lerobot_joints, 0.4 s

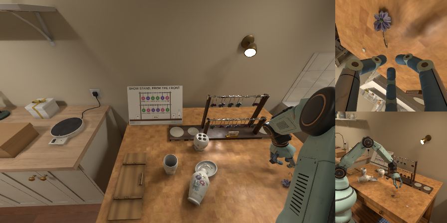R joints 34 36 100 -47 44 -2, 375 -414 85, -20 -51 -84, 97 0 -24, 20, tips 0 -18 146, 16 9 147, -15 9 147. Torso joints 318. Base. Camera 55 207 684, 79 -3 -61, -4 -100 0
{"j1.pos": 33.7, "j2.pos": 35.5, "j3.pos": 100.3, "j4.pos": -46.5, "j5.pos": 43.5, "j6.pos": -2.2, "grip.pos": 14, "thumb_x.pos": 0.0, "thumb_y.pos": -18.3, "thumb_z.pos": 146.3, "index_x.pos": 15.7, "index_y.pos": 8.7, "index_z.pos": 146.9, "middle_x.pos": -15.4, "middle_y.pos": 9.1, "middle_z.pos": 146.7, "t1.pos": 318.4, "forward.pos": 0.0, "left.pos": 0.0, "turn_left.pos": 0.0}

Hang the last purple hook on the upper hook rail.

{"j1.pos": 35.3, "j2.pos": 40.5, "j3.pos": 97.3, "j4.pos": -46.7, "j5.pos": 45.4, "j6.pos": -1.4, "grip.pos": 14, "thumb_x.pos": 0.0, "thumb_y.pos": -18.3, "thumb_z.pos": 146.3, "index_x.pos": 15.8, "index_y.pos": 8.7, "index_z.pos": 146.8, "middle_x.pos": -15.4, "middle_y.pos": 9.2, "middle_z.pos": 146.6, "t1.pos": 318.4, "forward.pos": 0.1, "left.pos": -0.1, "turn_left.pos": 0.0}
